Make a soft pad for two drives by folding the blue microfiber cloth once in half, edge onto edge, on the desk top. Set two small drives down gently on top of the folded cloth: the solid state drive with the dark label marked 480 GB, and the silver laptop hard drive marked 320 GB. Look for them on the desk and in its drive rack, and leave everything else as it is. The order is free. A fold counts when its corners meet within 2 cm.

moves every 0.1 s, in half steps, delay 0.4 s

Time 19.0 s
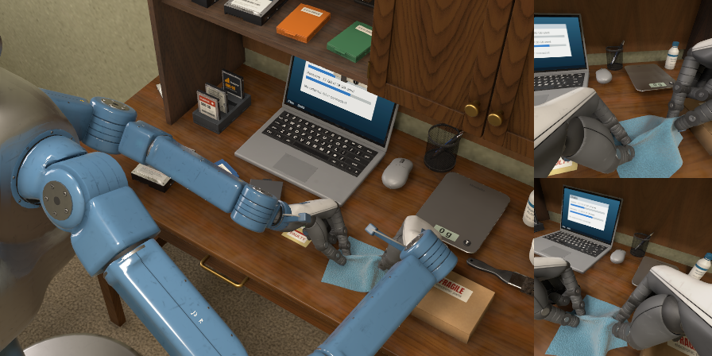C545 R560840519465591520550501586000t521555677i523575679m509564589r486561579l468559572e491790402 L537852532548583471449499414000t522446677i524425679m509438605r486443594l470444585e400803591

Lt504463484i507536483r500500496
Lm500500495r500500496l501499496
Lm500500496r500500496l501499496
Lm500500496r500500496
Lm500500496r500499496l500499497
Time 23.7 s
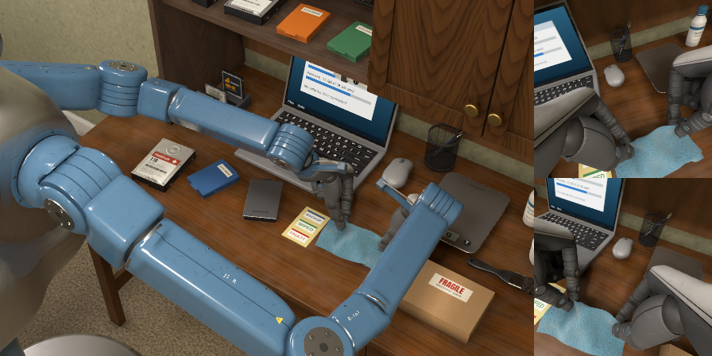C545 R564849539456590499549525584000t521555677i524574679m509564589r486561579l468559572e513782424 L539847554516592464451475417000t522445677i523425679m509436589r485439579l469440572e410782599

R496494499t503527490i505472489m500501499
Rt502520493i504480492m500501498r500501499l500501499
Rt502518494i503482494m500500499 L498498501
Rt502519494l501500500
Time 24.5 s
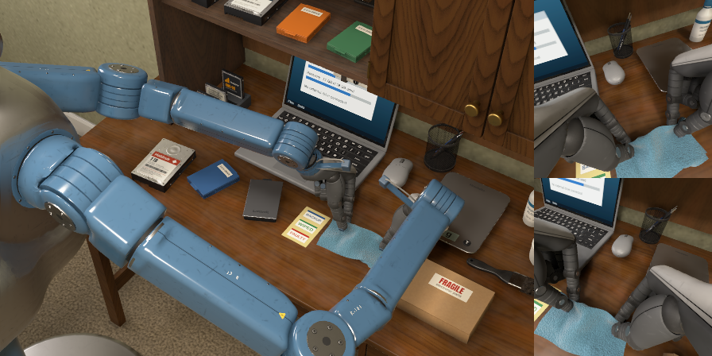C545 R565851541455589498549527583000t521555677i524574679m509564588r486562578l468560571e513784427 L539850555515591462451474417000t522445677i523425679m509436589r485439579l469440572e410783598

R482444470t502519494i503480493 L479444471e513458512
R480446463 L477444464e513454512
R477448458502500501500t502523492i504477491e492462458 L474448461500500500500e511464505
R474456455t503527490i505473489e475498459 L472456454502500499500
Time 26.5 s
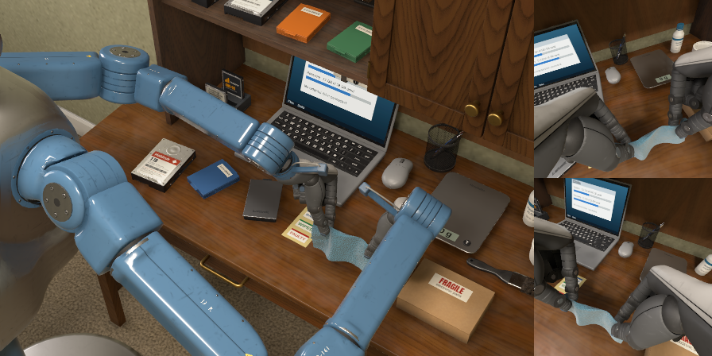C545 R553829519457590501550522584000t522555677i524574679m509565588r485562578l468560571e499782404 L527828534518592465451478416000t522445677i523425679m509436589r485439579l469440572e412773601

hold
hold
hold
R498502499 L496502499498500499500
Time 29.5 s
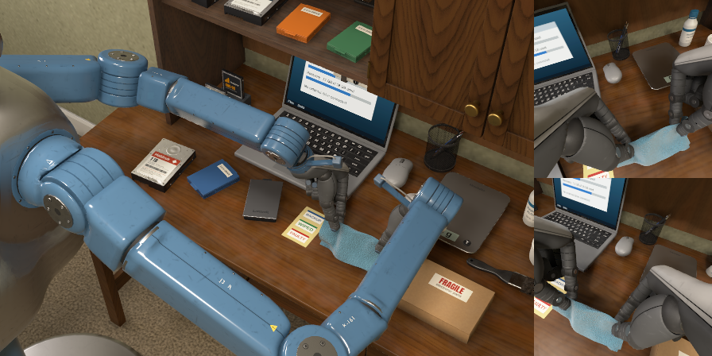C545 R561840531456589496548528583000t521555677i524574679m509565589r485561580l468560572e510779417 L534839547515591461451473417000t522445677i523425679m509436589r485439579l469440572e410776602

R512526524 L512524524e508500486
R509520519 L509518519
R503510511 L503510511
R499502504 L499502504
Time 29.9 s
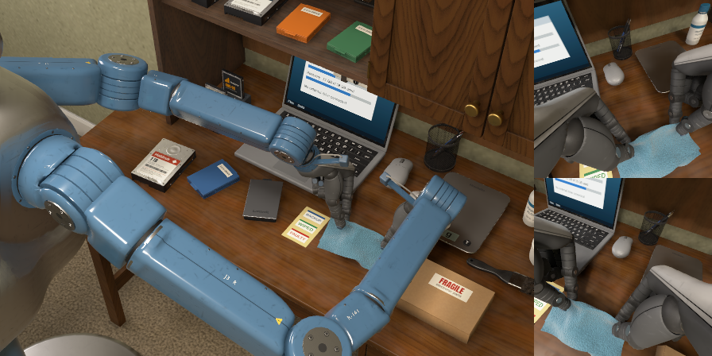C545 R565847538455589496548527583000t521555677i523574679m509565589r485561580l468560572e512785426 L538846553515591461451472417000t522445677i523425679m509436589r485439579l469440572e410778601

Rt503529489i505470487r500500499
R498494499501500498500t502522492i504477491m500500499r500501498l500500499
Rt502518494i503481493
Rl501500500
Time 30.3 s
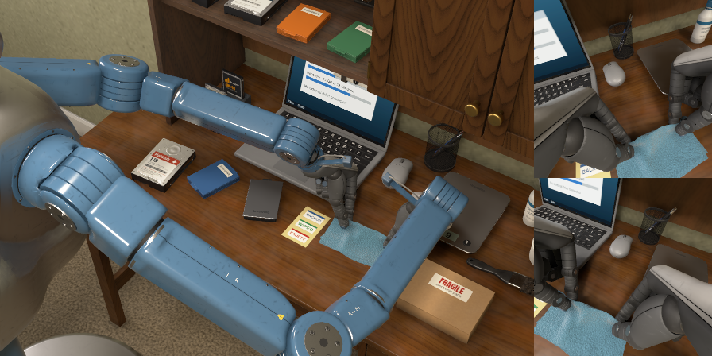C545 R567851542456590496548527583000t521555677i523574679m509565589r485561580l468560572e512789431 L541850557515591461451473417000t522445677i523425679m509436589r485439579l469440572e410779600

Rr500500501
Rt502517494i503482493m500499501r500499501l501499501 Lt503467486i506534485
Rt501505497i500495498m500498506r500497503l501498504 L496496501502500501500t502483492i503516493m500501505r500501502l501501502
R498494499t500487499i498516500m500499508r500497509l502496506 Lt500510498i499487500m500503511r500502505l501502505
Rt500476500i497526501m500499510r500495510l501499508 L498494501t499523499i498481499m500501510r500503512l501503511
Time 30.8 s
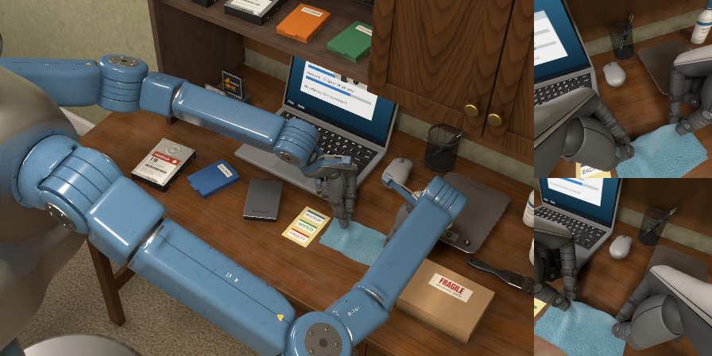C545 R567851542456590497549527583000t521555677i524575679m509565588r486562578l468560571e512789431 L541850557516591461451473417000t522445677i523425679m509436589r485439579l469440572e410779600

R498494499t500475500i498525500m500499507r500498510l501499506 L499494502t500527501i498472500m500500506r500502511l501503509
R498494501t500486500i499515499m500500504r500499506 L499494502t500518501m500500503r500501507
R499494502t500496500i499508499m500500503l500500502 L499494502t500505500i499491500m500500503r500500503l500500502
R499492502i499505499m500500503r500501502l500500502 L499492502m500500503l500500501
R501490502t500501500i499502500m500500503l500500502 L499488504m500500503r500500501
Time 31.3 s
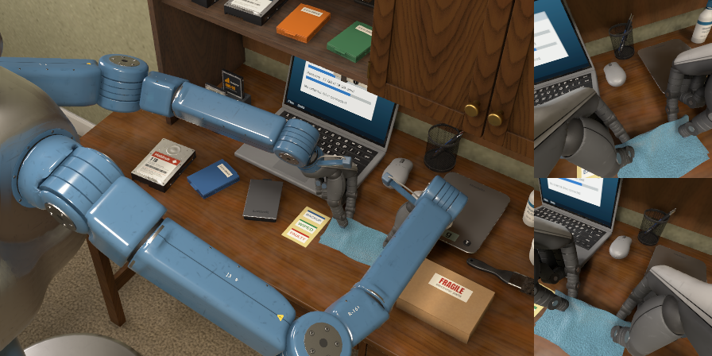C545 R567850542456590497549527583010t522544677i523588679m509563596r486558587l469556578e512789431 L540850557515591462451474417004t522453675i523416678m509438599r486442586l469443578e411778600

R501484504i500499500m500500503r500500501l501500502 L499486504m500500503
R500480506l501499502 L500482506
R500474506m500500502 L502474507
R500466506 L500464506
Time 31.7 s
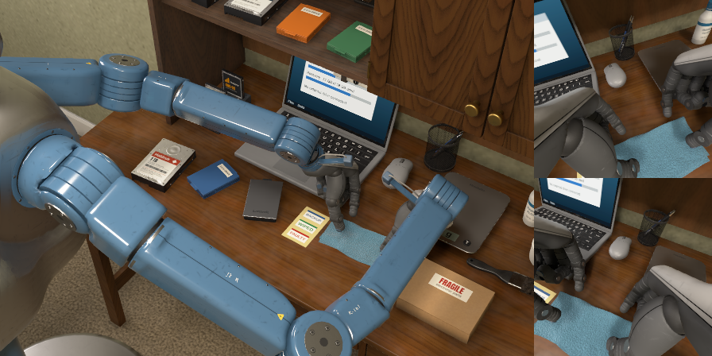C545 R568850542456590497549527583031t521530677i521603678m509562602r486557593l469556582e513789431 L541849558515591462451474417031t521470676i521397678m509438603r486442593l469444584e411778600

R501456504 L501456504
R499454502 L499456502
R500470500 L498470501
hold
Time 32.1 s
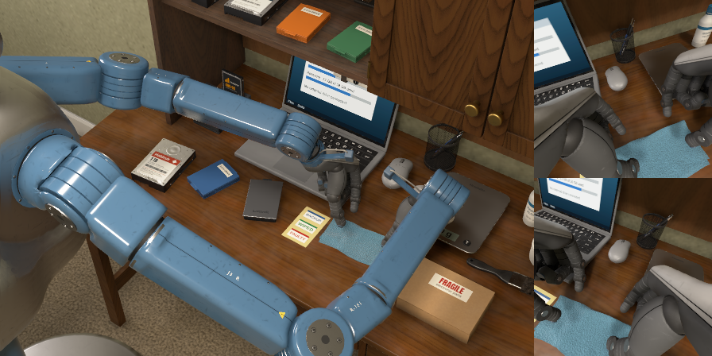C545 R568847543456590497549527583030t522531677i522603678m509562605r486557594l470556584e513788432 L541846559515591462451474417031t521470676i521397678m509438605r486443593l469444584e411777601

R498498499500500500500 L498498499
hold
hold
R496496499
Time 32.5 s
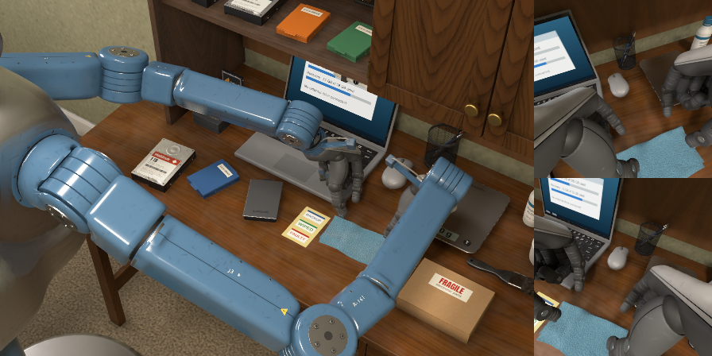C545 R569839544457590497549526583030t522531677i522603678m509562605r486557594l470555585e515786433 L542838560515591462451474417030t521470676i521397678m509438605r486443593l469444584e412774602

R487492500501498498500t500497500i500503500 L487494500t500503501i500498500
R461476499502494492500t500496500i500504500 L460484501502498499500e486498527
R432460498504488487500t500497500i500502500 L429472502503498497500t500502500i500498500e466500557
R404444499507484483500t500495500i500504500 L401458502506498495500t500504500i500496500e451502573
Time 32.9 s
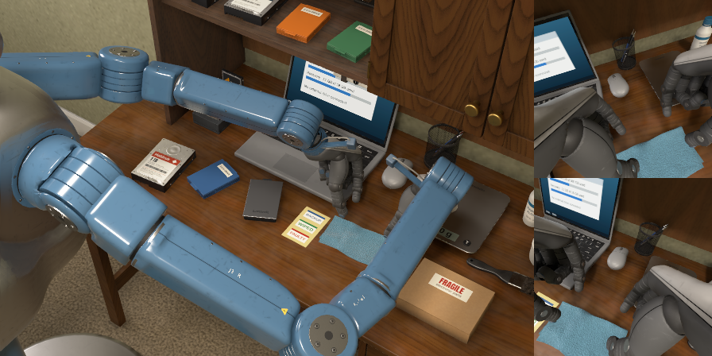C545 R569840544457590497549526583030t522531677i522603678m509562605r486557594l470555585e515786433 L542838560515591462451474417030t521470676i521397678m509438605r486443593l469444584e412774602

R391438501508480481500t500498500i500502500 L386456504506500495500t500501500i500499500e444504575
R386442506508478479500t500495500i500505500 L383458509507500496500t500504500i500496500e441502572
R385450514508476479500t500498500i500501500 L383466515505500497500t500501500i500499500e440500570
R386462525511474478500t500495500i500504500 L384472524505500497500t500504500i500496500e436500569
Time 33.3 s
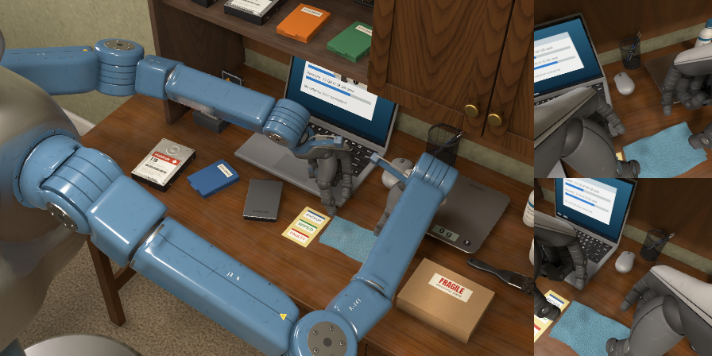C545 R561835544463593496546522586035t521527676i522606678m509562605r486557594l470555585e514783427 L533835560518592464452476416034t521472677i521395678m509438605r486443593l469444584e408773609

R392470535511472476500t500498500i500501500 L385478535504500499500t500501500i500499500e429500569
R396478542511472476500t500496500i500505500 L386484546504500499500t500504500i500496500e422502566
R401484546511472476500t500494500i500507500 L388490552t500506500i500494500e416500565
R406490549511472476500t500491500i500509500 L391496557502500501500t500506500i500494500e410500563
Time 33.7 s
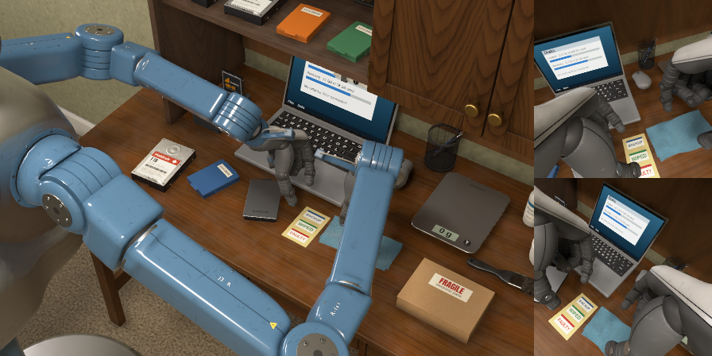C545 R539825547478598497534510593041t521523677i522610678m509562605r486557594l470555585e511776416 L511827562523592469452483414039t521476677i521392678m509438605r486443593l469444584e395774624

R410494550511472476500 L392500562502500501500e405496561
R409494552512472474500 L393502564504500501500
R410496550512472474500 L395502567504500501500
R410496550512472474500 L395502565e387496550
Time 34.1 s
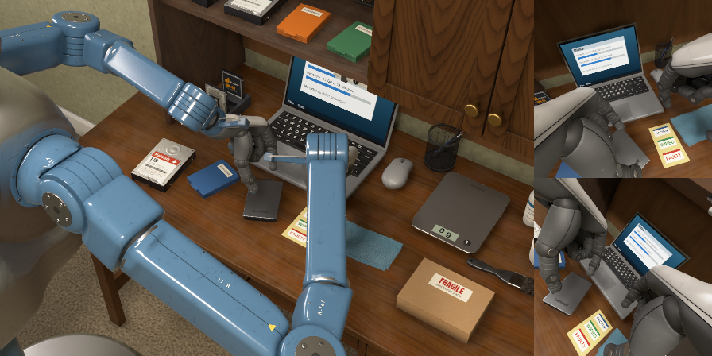C545 R520821555497600502516498599051t521517677i522616678m509562605r486557594l470555585e509777415 L489825572526593472453487413047t521481677i521386678m509438605r486443593l469444584e379775638

R410498550512472474500 L395502565502500499500e379488548
R410498550512472474500 L395502565e375486540
R410498550512472474500 L393502566502500499500e369484534
R412496549512472474500 L395502567504500499500e367484527
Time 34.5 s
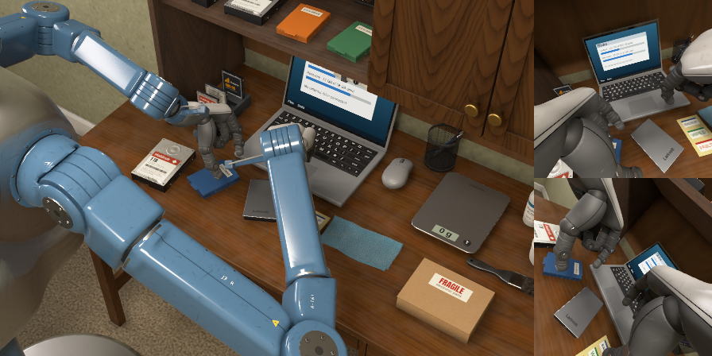C545 R501820567516598512494489599058t521512677i522621678m509562605r486557594l470555585e510787424 L466825586527593475453490412051t521483677i521384678m509438605r486443593l469444584e353775652

R412496551511472476500 L395502567e363480520
R414498552511472476500 L395502565502500499500e357478510
R415500556512472474500 L395502565502498499500e353476502
R419502562512472474500 L398502568e349470495
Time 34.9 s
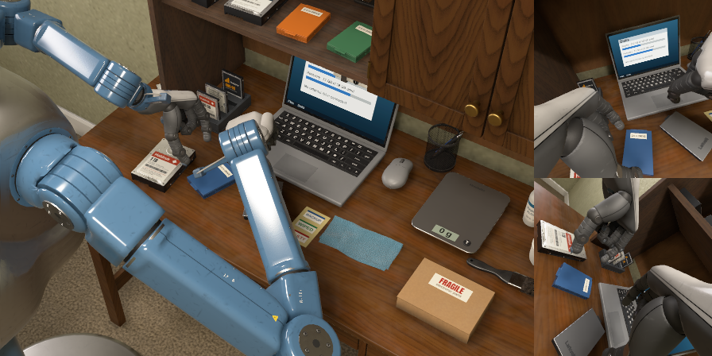C545 R487820577529593522475485596058t521512677i522621678m509562605r486557594l470555585e508797433 L448826597529593476453492412051t521483677i521384678m509438605r486443593l469444584e333773658

R425502570512470474500 L401502573502500499500e351464483
R434504583512470474500 L404504576502500499500e351460475
R442508591512472474500 L408508579502500499500e356460466
R453508603511474476500 L414508585502498499500e366458460
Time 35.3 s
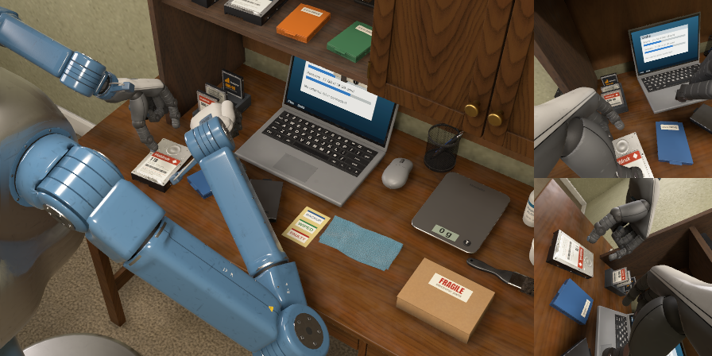C545 R471820588540585535455485588058t521512677i522621678m509562605r486557594l470555585e505809447 L428826611530593479454495412051t521483677i521384678m509438605r486443593l469444584e305768661

R464510608511474478500 L421508591502498499500e380458456
R477512612510476480500 L430508596503498497500e397460455
R486514611510478482500 L436512596e414464458
R490512603509480484500 L444510592
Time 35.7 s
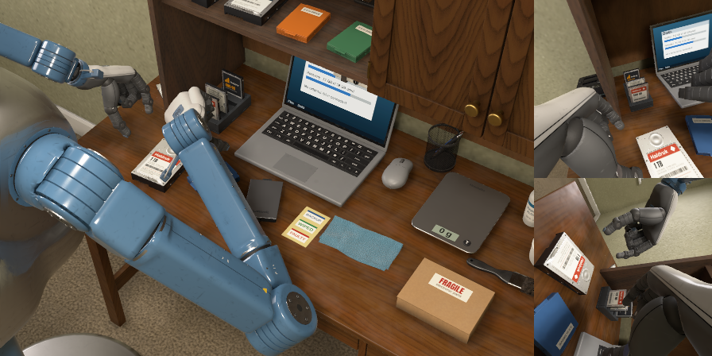C545 R458821606547574549436490576058t521512677i522621678m509562605r486557594l470555585e500818465 L409828626531593480453497412051t521483677i521384678m509438605r486443593l469444584e275761656

R492510591508482488500 L453508582502500499500
R495508574507486490500 L461506568
R499506554506490493500 L471504548502498499500
R500502527503494497500 L485500523
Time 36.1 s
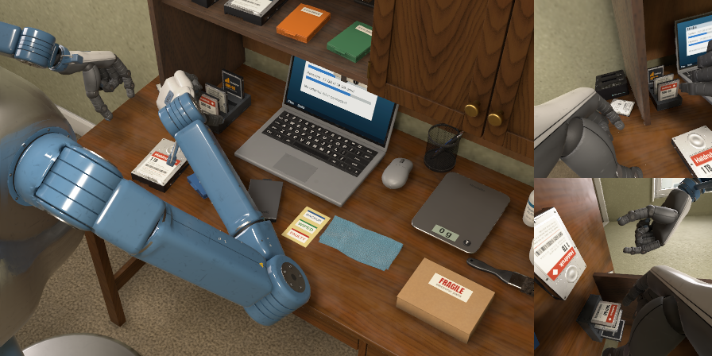C545 R453823629549563560424496565058t521512677i522621678m509562605r486557594l470555585e498821484 L395830646533593482454499411051t521483677i521384678m509438605r486443593l469444584e253753647

R504498507 L496498505
hold
hold
hold
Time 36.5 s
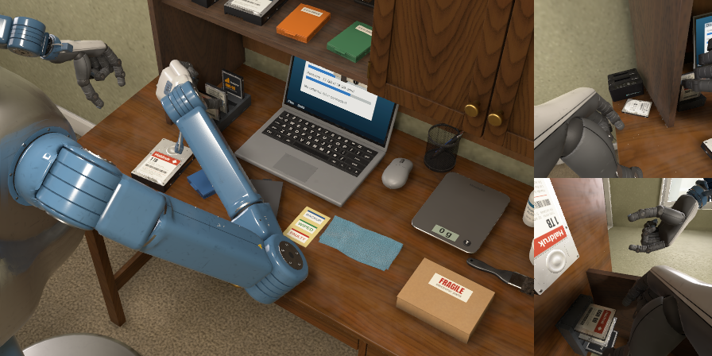C545 R451824644548557566419501558058t521512677i522621678m509562605r486557594l470555585e497819496 L388832659534592482454499411051t521483677i521384678m509438605r486443593l469444584e244749641

hold
L501498496
R506500495 L504498495
L506498495
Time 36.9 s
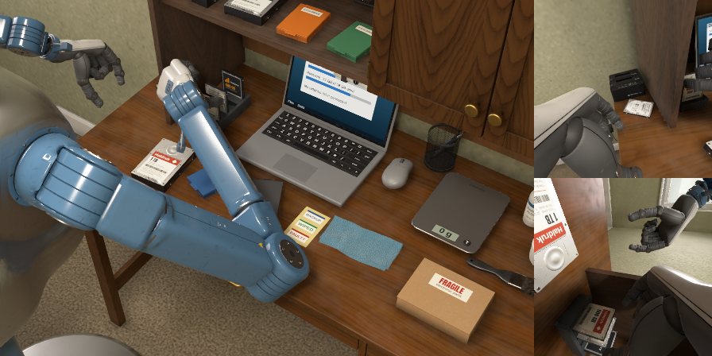C545 R452824644547557567418500558058t521512677i522621678m509562605r486557594l470555585e498819497 L388832659534593483454500411051t521483677i521384678m509438605r486443593l469444584e243749641

hold
L501498496
hold
hold
L512500508503510503500
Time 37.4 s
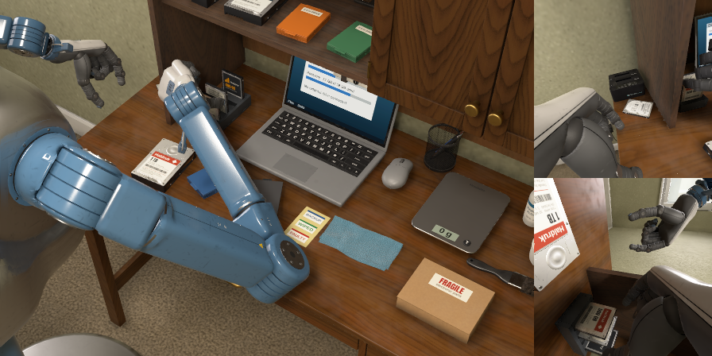C545 R453825644547557567418500558058t521512677i522621678m509562605r486557594l470555585e498819496 L389832659534593483454500411051t521483677i521384678m509438605r486443593l469444584e244749641

L528504519507520506500
L541508531508528509500
L544508534507532511500
L545506536509536511500e558492538
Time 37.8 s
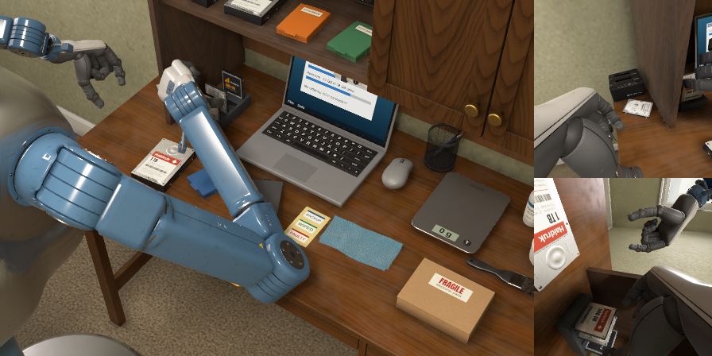C545 R453825644547557567418500558058t521512677i522621678m509562605r486557594l470555585e498819496 L388832658534593483454500411051t521483677i521384678m509438605r486443593l469444584e244749641

L548506535511536512500
L548506535512536510500
L549508533510534509500
L548512535510534509500
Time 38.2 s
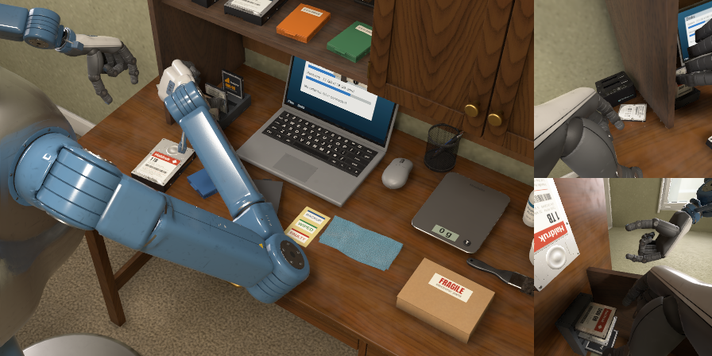C545 R453825644548557567419500558058t521512677i522621678m509562605r486557594l470555585e498819496 L396834665524595481437500422051t521483677i521384678m509438605r486443593l469444584e251750646

L548518535510532509500
L547526533510526507500
L541536525507518504500
L527540514503510503500e550512515
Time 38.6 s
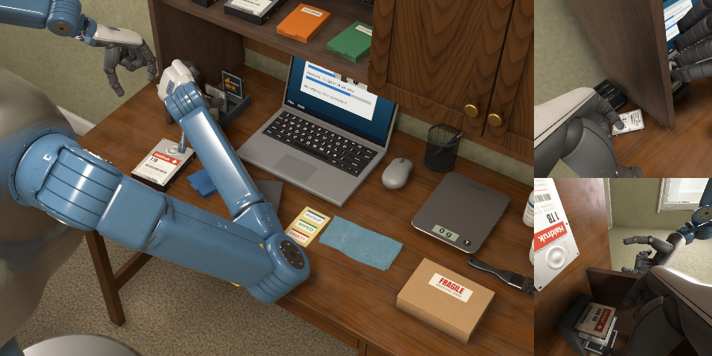C545 R453824644548557567419500558058t521512677i522621678m509562605r486557594l470555585e498819496 L405837672512598483420499440051t521483677i521384678m509438605r486443593l469444584e263748653

L517534507
L508518502
L503508497502498499500
L501498498
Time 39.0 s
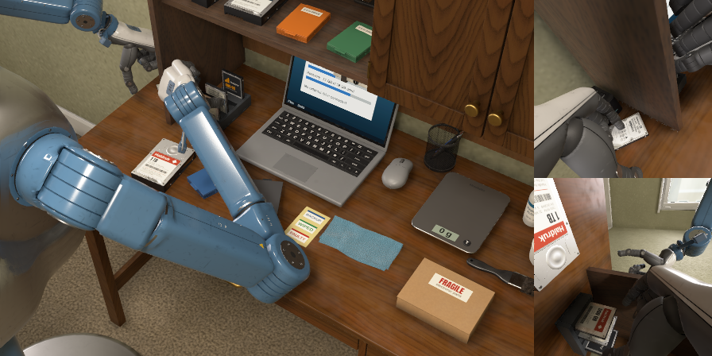C545 R453825644548557567419500558058t521512677i522621678m509562605r486557594l470555585e498819496 L413843679504599486411497455051t521483677i521384678m509438605r486443593l469444584e277749659

hold
hold
hold
hold
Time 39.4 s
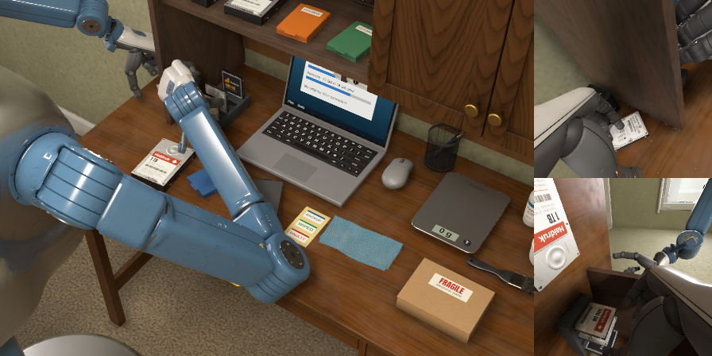C545 R453825644547557567418500558058t521512677i522621678m509562605r486557594l470555585e498819496 L415847680504599486410497456051t521483677i521384678m509438605r486443593l469444584e281750660

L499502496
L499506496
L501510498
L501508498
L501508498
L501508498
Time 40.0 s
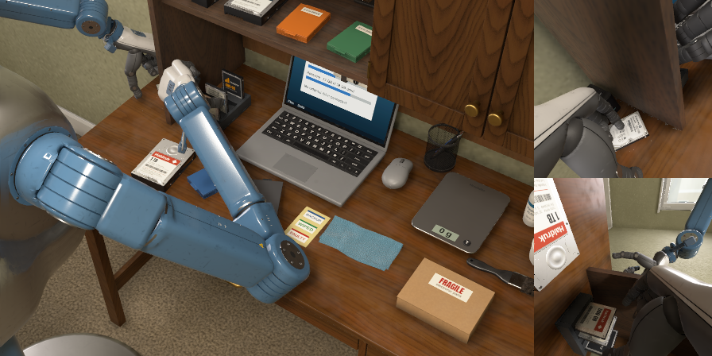C545 R453825644547557567418500558058t521512677i522621678m509562605r486557594l470555585e498818496 L415848680504599486411497455051t521483677i521384678m509438605r486443593l469444584e280751660

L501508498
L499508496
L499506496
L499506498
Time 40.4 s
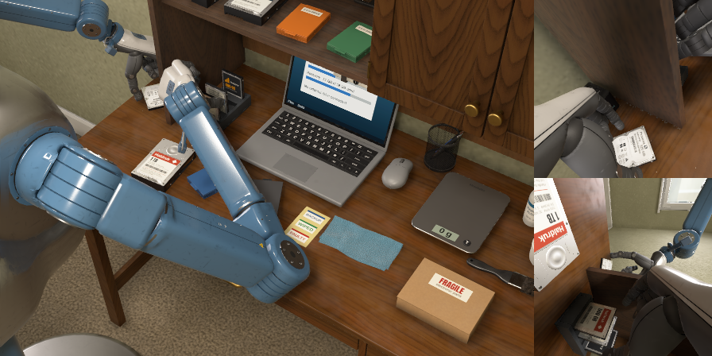C545 R453825644547557567418500558058t521512677i522621678m509562605r486557594l470555585e498818496 L415850680504599486411497455051t521483677i521384678m509438605r486443593l469444584e281752660

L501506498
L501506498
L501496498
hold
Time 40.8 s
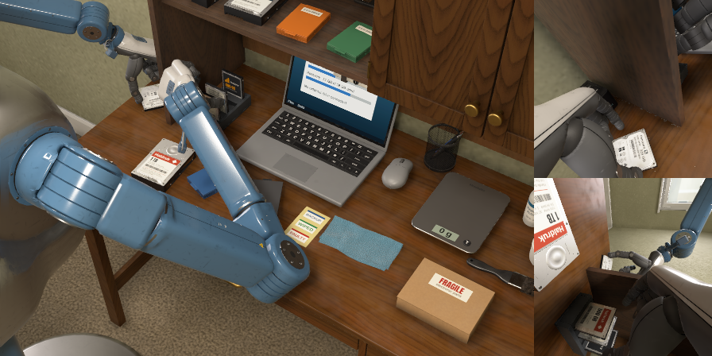C545 R453825644547557567418500558058t521512677i522621678m509562605r486557594l470555585e498818496 L415852679504599486411497455051t521483677i521384678m509438605r486443593l469444584e281753660

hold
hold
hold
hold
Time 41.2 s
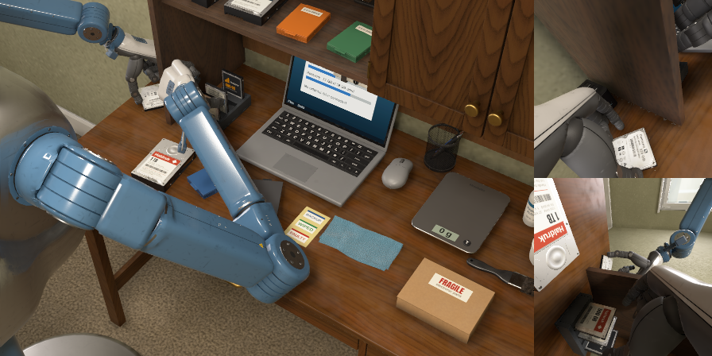C545 R453825644547557567418500558058t521512677i522621678m509562605r486557594l470555585e498818496 L415852680504599486411497455052t521484677i521384678m509438605r486443593l469444584e282753660

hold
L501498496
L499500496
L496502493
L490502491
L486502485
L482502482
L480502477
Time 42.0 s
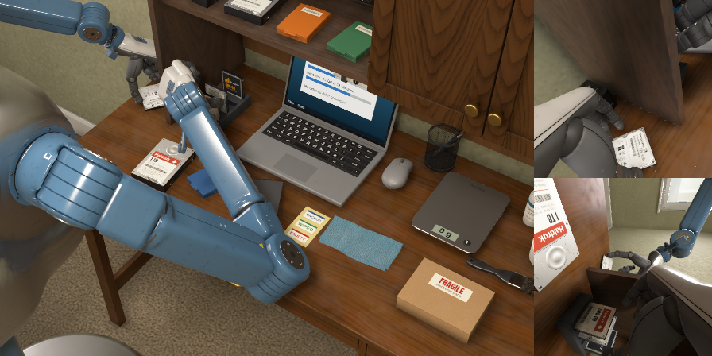C545 R453825644547557567418500558058t521512677i522621678m509562605r486557594l470555585e498818496 L415852680504599486411497455051t521484677i521384678m509438605r486443593l469444584e281753660

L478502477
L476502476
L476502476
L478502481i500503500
